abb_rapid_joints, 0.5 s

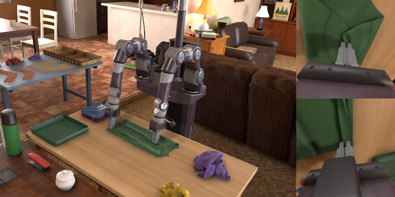R joints -6 31 41 94 -8 4 -76, 439 -153 827, 17 1 -99, 99 -1 17, 5. L joints -5 22 52 94 -26 3 -60, 410 161 833, 17 1 -99, 99 -3 17, 4. Torso joints 728. Base. Camera 1587 902 1711, -76 -52 -40, -58 81 5
T_ROB_R: MoveAbsJ [-5.7,31.1,41.3,93.7,-8.2,4.2,-75.8], vmax, fine, tool0;
T_ROB_R: g_MoveTo 5.4;
T_ROB_L: MoveAbsJ [-5.4,21.6,51.8,94.2,-25.7,2.9,-60.5], vmax, fine, tool0;
T_ROB_L: g_MoveTo 3.6;
Set_torso [728.2];
Set_base [0.0,0.0,0.0];

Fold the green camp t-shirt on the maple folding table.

T_ROB_R: MoveAbsJ [-5.8,30.7,43.0,92.7,-10.3,3.8,-73.6], vmax, fine, tool0;
T_ROB_R: g_MoveTo 7.2;
T_ROB_L: MoveAbsJ [-5.5,19.0,58.3,89.8,-27.5,2.9,-58.5], vmax, fine, tool0;
T_ROB_L: g_MoveTo 1.5;
